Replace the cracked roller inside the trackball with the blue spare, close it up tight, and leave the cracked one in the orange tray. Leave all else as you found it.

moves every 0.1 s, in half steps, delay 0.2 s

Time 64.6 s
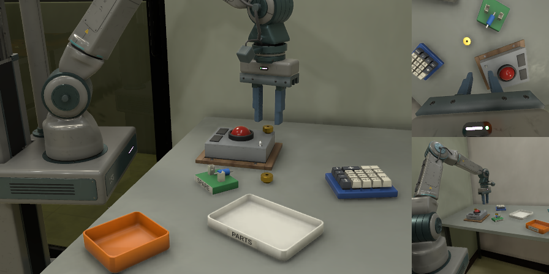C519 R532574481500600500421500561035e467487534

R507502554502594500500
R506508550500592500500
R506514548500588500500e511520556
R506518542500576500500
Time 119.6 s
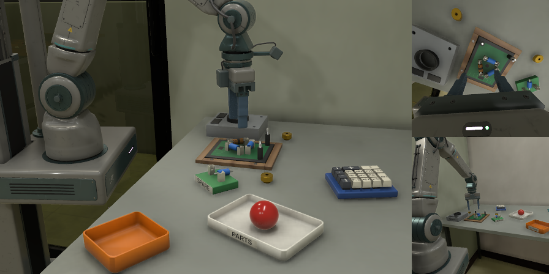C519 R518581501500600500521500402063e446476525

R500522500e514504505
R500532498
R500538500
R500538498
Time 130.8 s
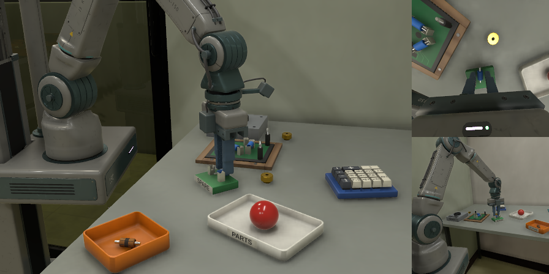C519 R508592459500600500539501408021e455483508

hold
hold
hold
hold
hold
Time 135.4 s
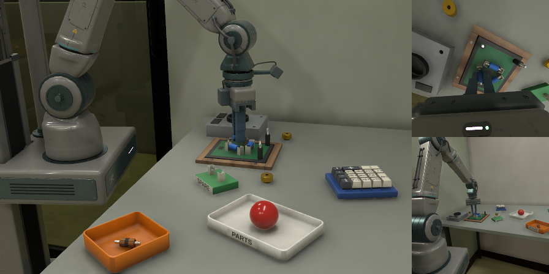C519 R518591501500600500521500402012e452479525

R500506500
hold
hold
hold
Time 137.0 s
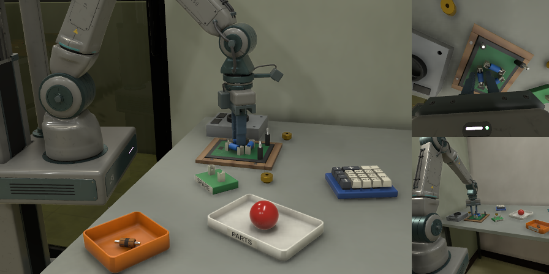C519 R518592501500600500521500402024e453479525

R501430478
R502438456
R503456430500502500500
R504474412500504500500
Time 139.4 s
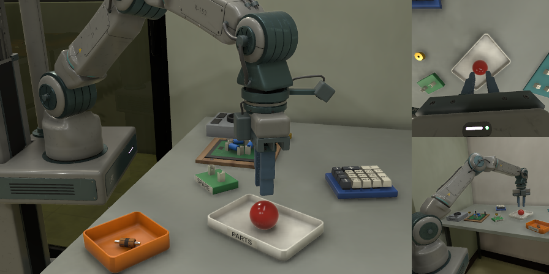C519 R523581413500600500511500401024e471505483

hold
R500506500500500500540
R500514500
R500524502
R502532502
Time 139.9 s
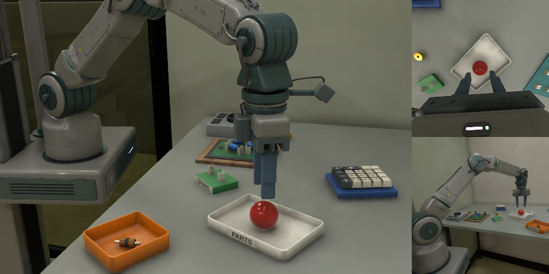C519 R523581413500600500511500401058e471505483

R502538500
R502540500
R500532500
R500522500
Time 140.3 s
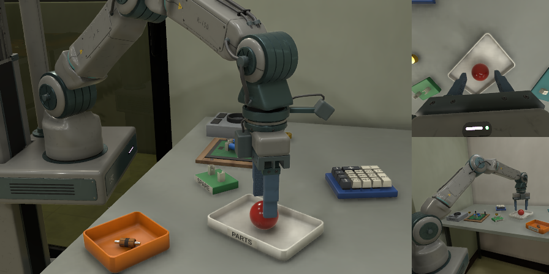C519 R523589413500600500511500401064e472507482

R500514500
R500510500
hold
hold
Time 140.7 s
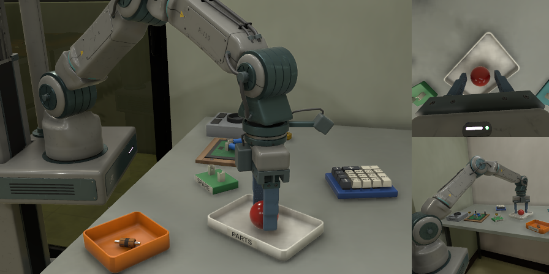C519 R523593413500600500511500401064e473509482

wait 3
R500500500500500500497
R500500500500500500497
R500500500500500500497
hold
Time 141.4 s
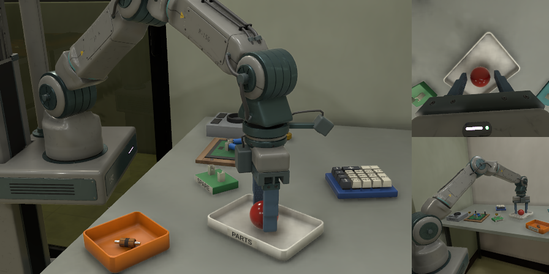C519 R523594413500600500511500401061e473509481

R500500500500500500497
hold
R500500500500500500497
hold
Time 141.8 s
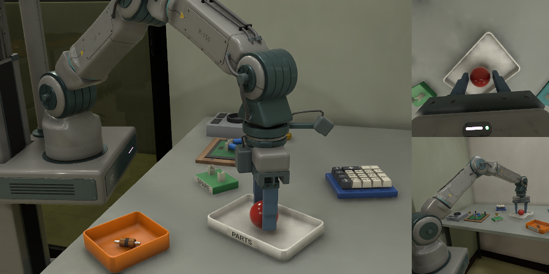C519 R523594413500600500511500401055e473509481

R498500502500500500497
hold
R500498500500500500497
hold
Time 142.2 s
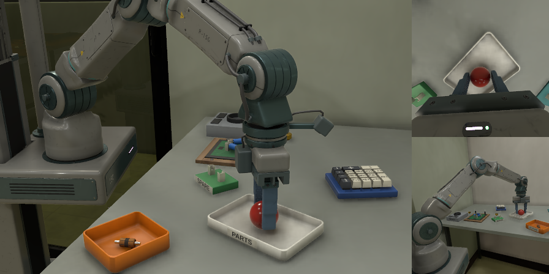C519 R523594413500600500511500401049e473509482

R500500500500500500497
hold
R500492500500500500497
R500482502500500500497
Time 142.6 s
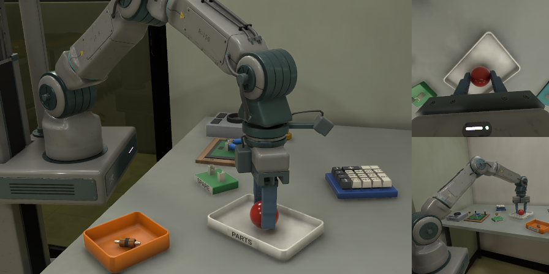C519 R523594413500600500511500401045e473509482

R498464510500502500497
R497448522500504500497
R498438542500508500497
R497440564500510500497
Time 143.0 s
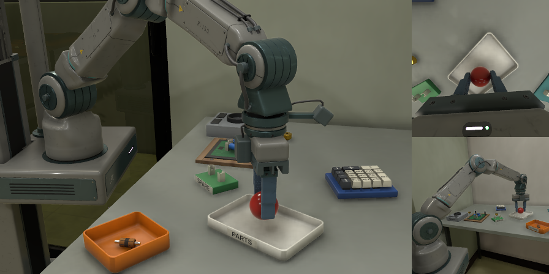C519 R523588415500600500510500400045e472507483

R496450582502512500497
R493462594502514500497
R493474600500514500497
R495478602500514500497
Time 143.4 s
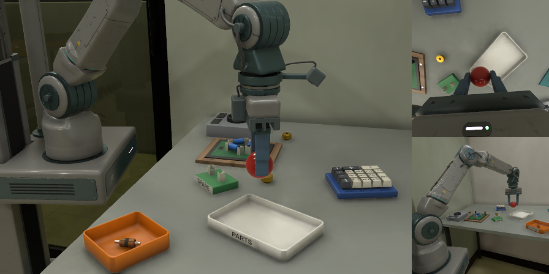C519 R522578427500600500503500400045e468496493

R495482602500514500497
R493484602502514500497
R493486604502514500497
R493488604500514502497
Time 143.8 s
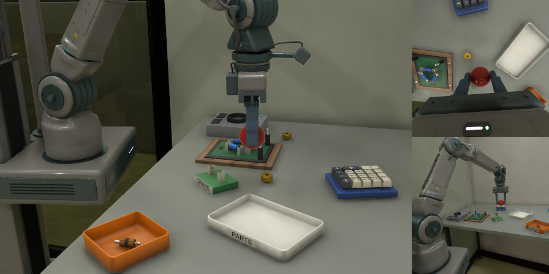C519 R521572452500600500491500400045e461486508

R495490604500514502497
R495494602502514500497
R495504598502514500500
R495516594502512500500
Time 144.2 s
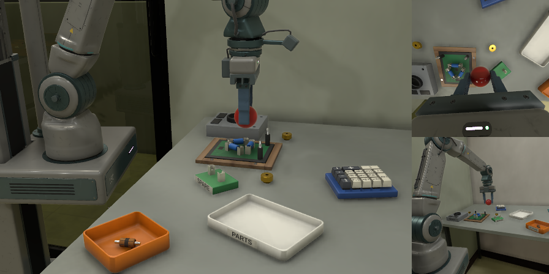C519 R520570472500600499481499402045e452479519

R496532578500510500500e491494528
R497550554500508500500
R500560532500504500497
R501560512
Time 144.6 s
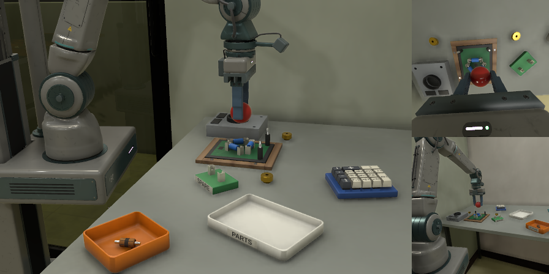C519 R519574492500600500472500404045e447476526

R500548502
R500532498
R500518498
R500510500
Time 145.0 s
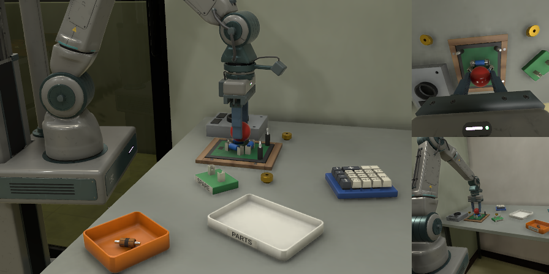C519 R519587496500600500470500404045e452478527

hold
R500502500
hold
hold
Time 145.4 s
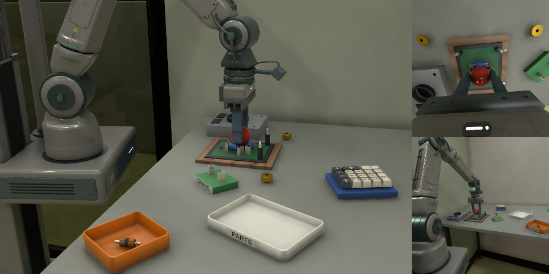C519 R519589496500600500470500404045e453479527

hold
hold
R500502500500500500518
hold
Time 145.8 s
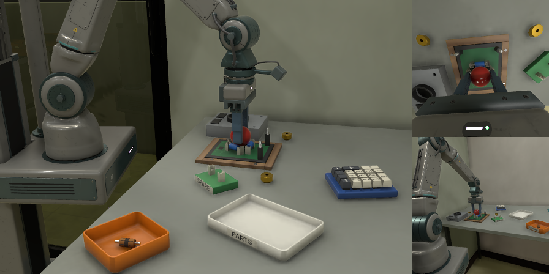C519 R519589496500600500470500404045e453479527

hold
hold
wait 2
R500486500502500500509
R500470502
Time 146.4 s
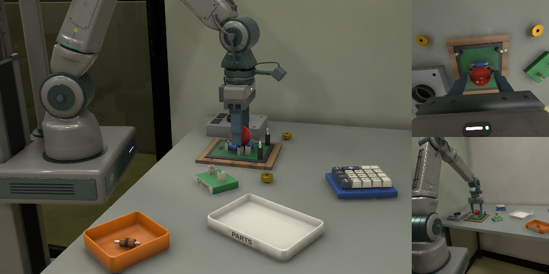C519 R519589496500600500470500404063e453479526

R498452510
R499438526
R498442550
R500456576
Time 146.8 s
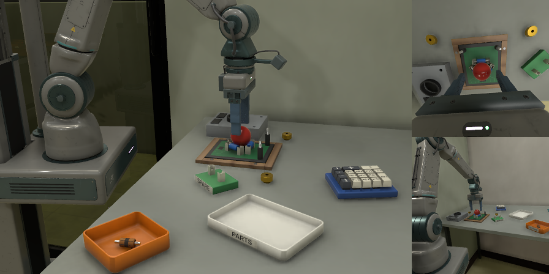C519 R519583497500600501470501404072e450477527

R501474596
R501490606500502500500
R501504606
R501512600
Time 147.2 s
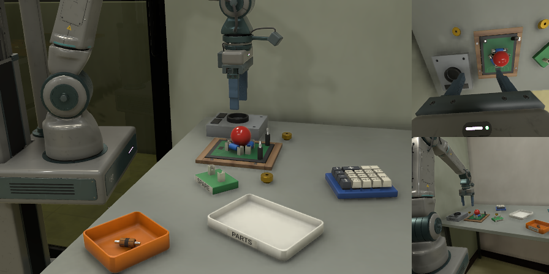C519 R519573512500600500470500404072e442475530

R502520580
R501524556
R499522530
R501514512
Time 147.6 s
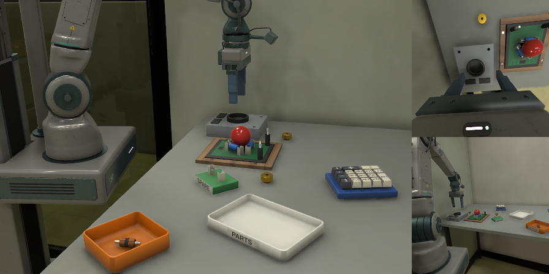C519 R519575533500600500470500405072e441475535

R500506502
R500502498
R500500498
hold
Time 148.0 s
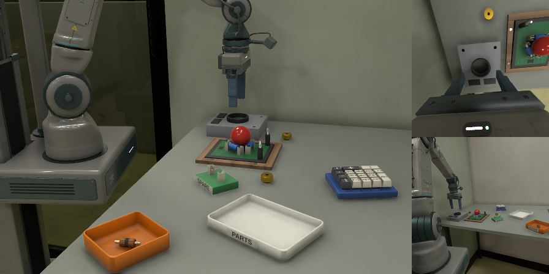C519 R519579537500600500470500405072e443475536

hold
R500508500
R500518498
R502528498
R502536498
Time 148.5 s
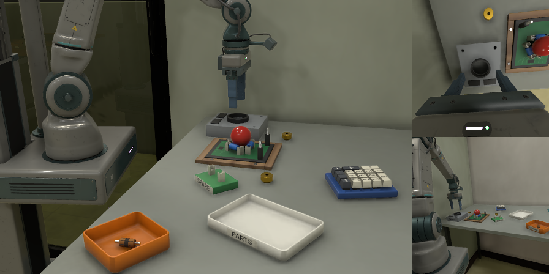C519 R519580537500600500470500405072e443475536

R502538500
R500532500
R500520500
R500510500
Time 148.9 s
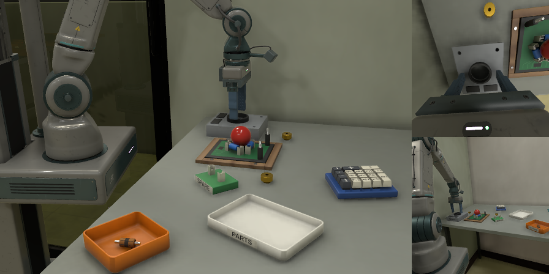C519 R520587537500600500470500405072e447477537

R500504500
hold
hold
hold
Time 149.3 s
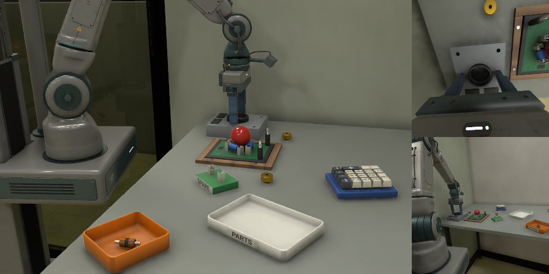C519 R520590537500600500470500405072e449477537

hold
R500500500500500500493
hold
R500500500500500500493
hold
R500500500500500500493
hold
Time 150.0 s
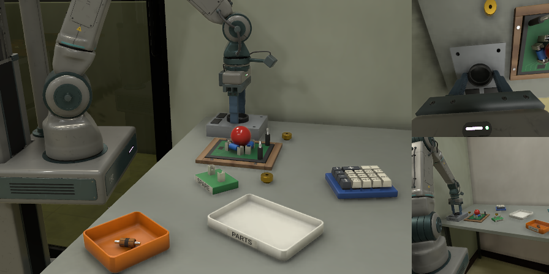C519 R520590537500600500470500405060e449477537

R500500500500500500493
hold
R500494500
R500482500500500500504
R500462498
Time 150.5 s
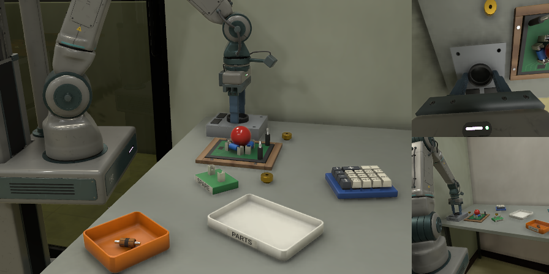C519 R520590537500600500470500405056e449477537

R500442498
R497428488
R499420474
R500428452
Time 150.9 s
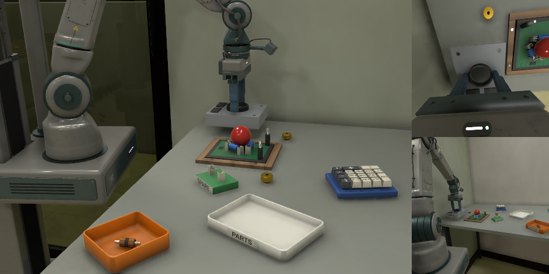C519 R520582537500600500470500405056e445476536

R499446430
R498466414
R499480406
R501494402
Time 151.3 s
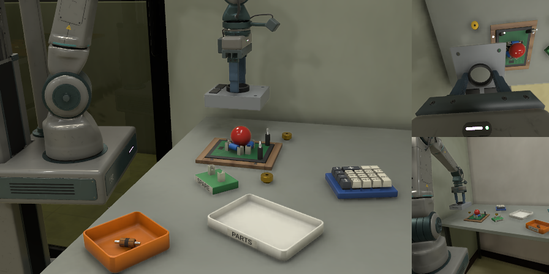C519 R519566525500600501470501405056e438474532

R499508404
R498526416
R499544436498498500500
R500554458
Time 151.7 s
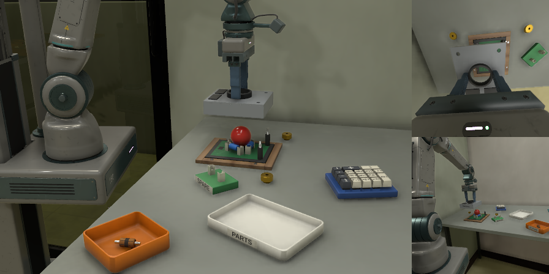C519 R519566504500600501470501405056e440474529

R501554480
R500542492
R500524500
R500510502
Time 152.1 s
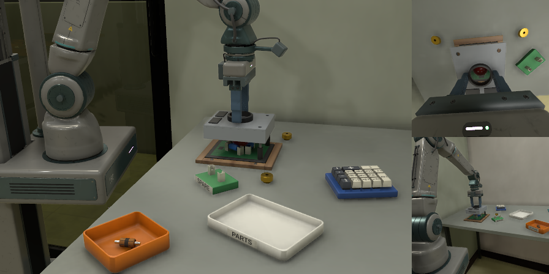C519 R519577496500600500470500405056e447476526

hold
R500500500
hold
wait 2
R500502500
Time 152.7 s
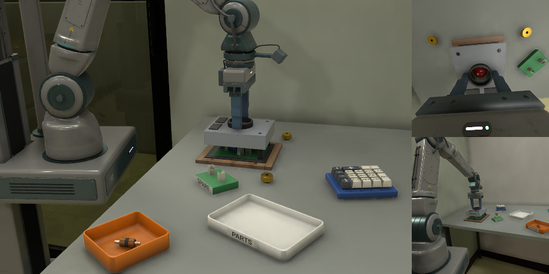C519 R519580496500600500470500404056e448477526

R500504500
R500508500
R500512500500502500500
R500514500
R500514500
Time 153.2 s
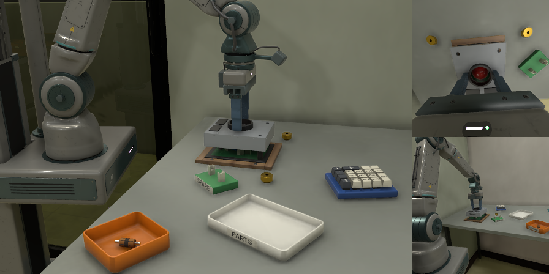C519 R519581496500600500470500405056e449477526

R500516500e512506507
R500516500
R500514502
R500510500
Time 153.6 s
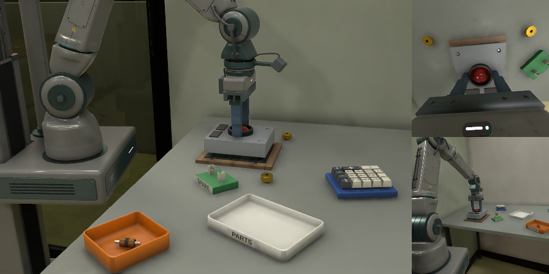C519 R519585496500600500470500405056e451478527

R500508500
R500504500
hold
hold
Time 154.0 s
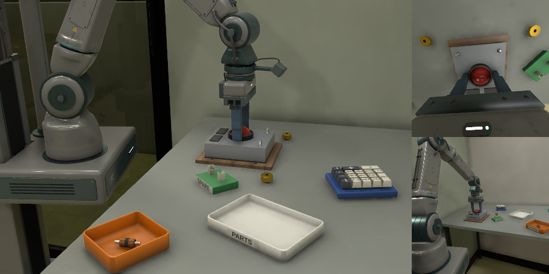C519 R519587496500600500470500405056e452479527

hold
hold
hold
R500502500500500500513
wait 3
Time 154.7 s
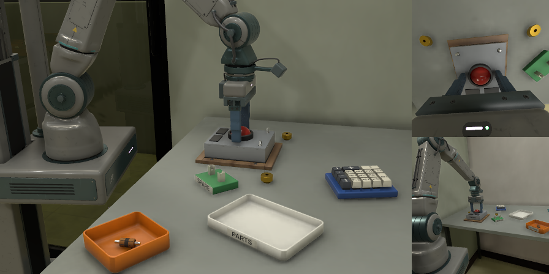C519 R519587496500600501469501405069e452479527

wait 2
R500490500
R500476500500498500500
R506460506500490500500
R517452513500478500500
